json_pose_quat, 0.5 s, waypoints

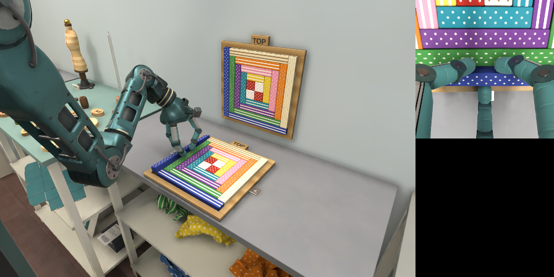R 389 230 34, 10 -23 -97, -99 1 -10, 31, tips 0 -22 152, 19 11 152, -23 14 153. Base. Camera 216 -421 472, 31 80 -52, 93 -38 -3
{"arm": {"position": [0.389, 0.230, 0.034], "rotation": [0.046, 0.692, -0.711, 0.116], "gripper": 0.031, "thumb": [0.000, -0.022, 0.152], "index": [0.019, 0.011, 0.152], "middle": [-0.023, 0.014, 0.153]}, "base": [0.000, 0.000, 0.000]}

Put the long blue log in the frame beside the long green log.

{"arm": {"gripper": 0.041, "thumb": [0.000, -0.029, 0.152], "index": [0.024, 0.014, 0.152], "middle": [-0.025, 0.014, 0.152]}}
